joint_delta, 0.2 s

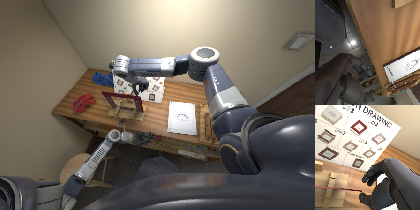R joints 3 88 -96 71 67 -93 113, 531 3 1055, -16 15 -98, 70 -68 -22, 21, tips 15 29 124, 24 65 126, 6 65 125, -10 40 66, -22 39 59. L joints 88 25 -126 86 81 -57 91, 306 -30 880, -9 -100 4, 0 4 100, 31, tips 15 -24 124, 24 -70 125, 7 -70 126, -10 -40 66, -21 -39 60. Torso joints 706. Base. Head -13 57. Camera 102 -15 1554, 52 -12 -84, -22 -97 0

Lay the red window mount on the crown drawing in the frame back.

R407517480420477529442501t500500500i500500500m500500500r500500499l500500500 L500499499497500501497499t500500500i500500500m500500500r500500500l500500500 T502 B500500500 E500500
